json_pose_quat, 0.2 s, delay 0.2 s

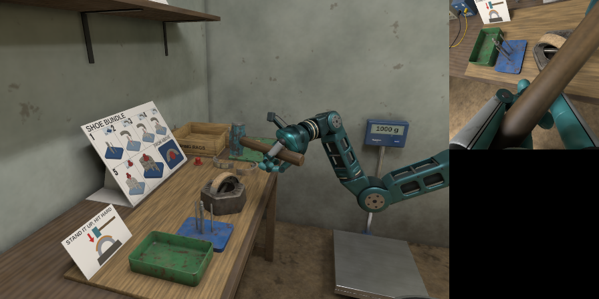R 707 -16 164, 74 17 -66, -39 -69 -61, 19, tips 0 29 101, -14 -8 119, 7 -4 139. Base. Camera 783 730 501, 3 -94 -35, -100 -3 -2
{"arm": {"position": [0.707, -0.016, 0.164], "rotation": [0.231, -0.851, 0.320, -0.345], "gripper": 0.019, "thumb": [0.000, 0.029, 0.101], "index": [-0.014, -0.008, 0.119], "middle": [0.007, -0.004, 0.139]}, "base": [0.000, 0.000, 0.000]}

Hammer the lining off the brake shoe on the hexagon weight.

{"arm": {"position": [0.670, -0.059, 0.113], "rotation": [0.189, -0.855, 0.348, -0.336], "gripper": 0.033, "thumb": [0.000, 0.025, 0.116], "index": [-0.022, -0.013, 0.102], "middle": [0.021, -0.012, 0.123]}}
